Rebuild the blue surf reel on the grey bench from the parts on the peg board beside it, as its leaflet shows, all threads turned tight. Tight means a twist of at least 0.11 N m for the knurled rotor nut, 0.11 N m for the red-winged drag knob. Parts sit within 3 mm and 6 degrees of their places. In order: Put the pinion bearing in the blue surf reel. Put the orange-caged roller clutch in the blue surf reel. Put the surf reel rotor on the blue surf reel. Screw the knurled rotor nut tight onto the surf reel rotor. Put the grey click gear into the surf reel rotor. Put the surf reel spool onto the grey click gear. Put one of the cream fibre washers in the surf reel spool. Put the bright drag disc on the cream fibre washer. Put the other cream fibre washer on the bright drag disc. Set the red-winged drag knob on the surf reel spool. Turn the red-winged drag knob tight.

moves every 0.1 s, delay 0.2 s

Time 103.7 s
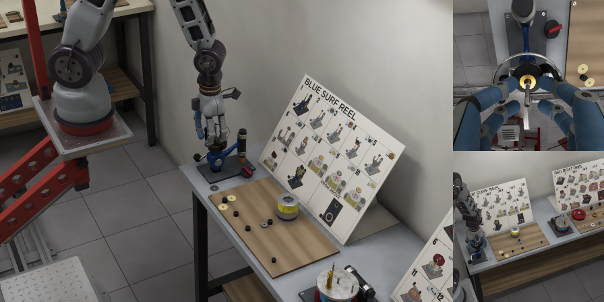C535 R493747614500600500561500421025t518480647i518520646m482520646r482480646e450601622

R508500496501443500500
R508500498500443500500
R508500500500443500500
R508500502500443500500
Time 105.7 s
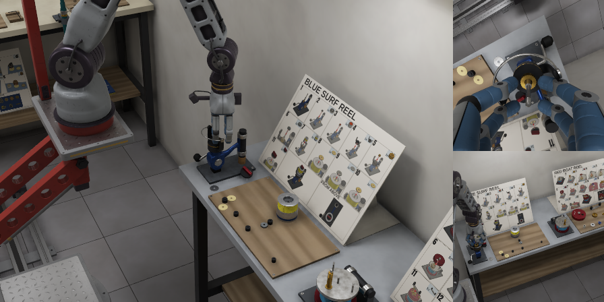C535 R500745617500600500494500600025t518480647i518520646m482520646r482480646e452602624

R500459500
R500462500
R501470500
R501483500
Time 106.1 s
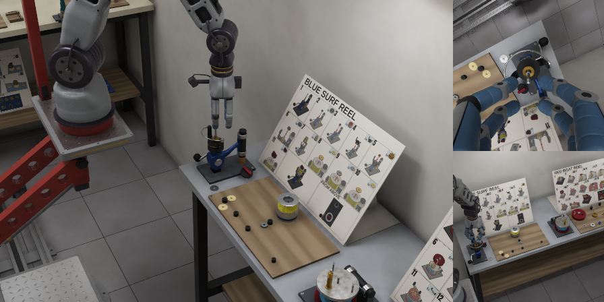C535 R500730617500600500494500600025t518480647i518520646m482520646r482480646e440596626

hold
hold
hold
hold
Rt500497501i500503501m500503501r500497501
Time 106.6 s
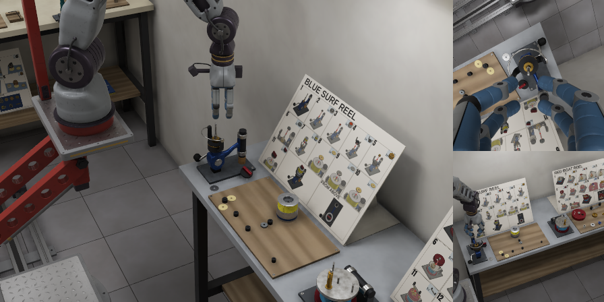C535 R500726617500600500494500600025t518479647i518520646m482521646r482480646e436595626

Rt500485504i500516504m500515504r500484504
Rt500465504i500534504m500534504r500465504
Rt500455499i500544500m500544500r500456500
Rt500464496i500537496m500537496r500463496
Ri500523496m500523496r500477496
Rt500492498i500510497r500489497
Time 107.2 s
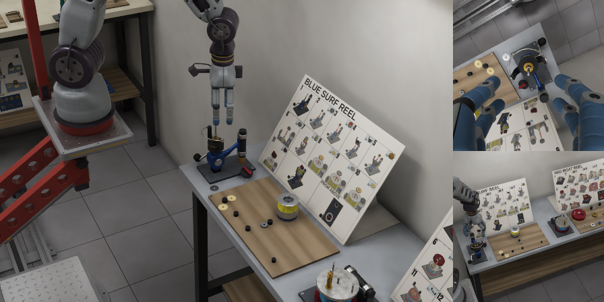C535 R500726617500600500494500600103t518439650i518558650m482558650r482442650e436595626

Rm500504499
hold
hold
R502491497500499500500t500507500i500497500m500497500r500504500
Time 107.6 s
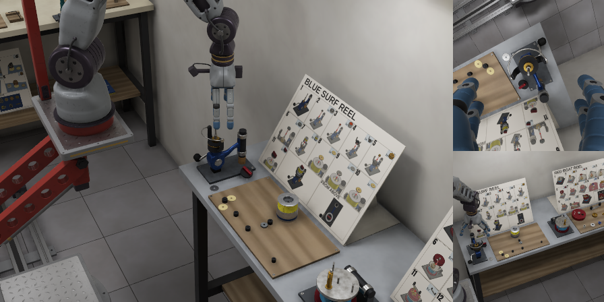C535 R500726617500600500494500600126t518426647i518573647m482574647r482426647e436595626

R504485493500498500500t500511500i500493500m500493500r500507500
R508491486500497499500t500511500i500490500m500491500r500509500
R511505480500496500500t500509500i500490500m500490500r500510500
R513513477500495500500t500507500i500490500m500490500r500510500
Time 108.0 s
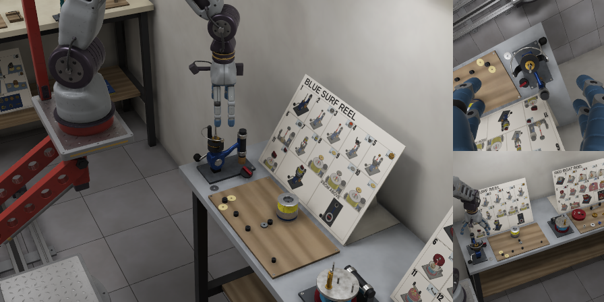C535 R501722616500600500492500600118t518434647i518568647m482568647r482432647e435594626

R513516478500494500500t500505500i500490500m500490500r500511500
R513517478500495500500t500505500i500489500m500490500r500511500
R512518478500495500500t500505500i500489500m500490500r500511500
R513517478500495500500t500506500i500489498m500490500r500511498
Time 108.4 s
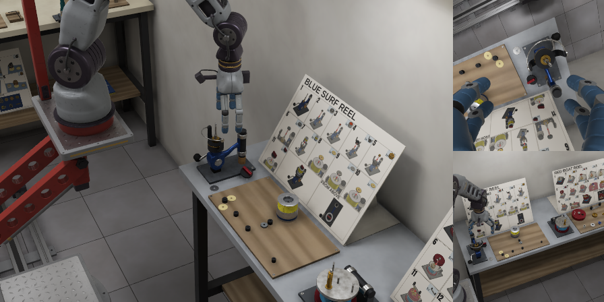C535 R506727607500600500485500599096t518443647i518555647m482556647r482445647e443598621

R512517478500495500500t500507499i500489492m500490495r500511493
R513517478500495499500t500508499i500489488m500489491r500511489
R512517478500495499500t500508497i500489486m500490487r500511486
R513517479499495500500t500509494i500490491m500490488r500510490
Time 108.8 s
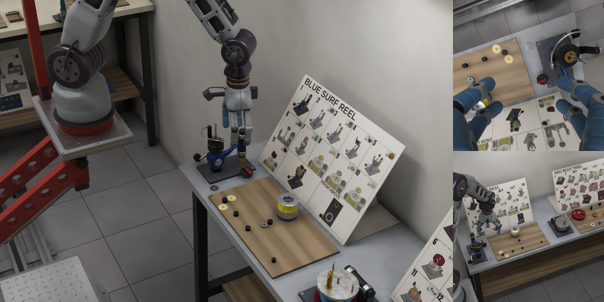C535 R511734598499600501478499598073t518451647i518540642m482542645r482460642e452603615

R512517478499495500500t500509491i500490496m500491492r500510495
R512517479500495500500t500509488i500495499m500490497r500509499
R512517478500495499500t500509490i500496500m500495499r500504500
R513518479500495500500t500508494i500496500m500496500r500503500
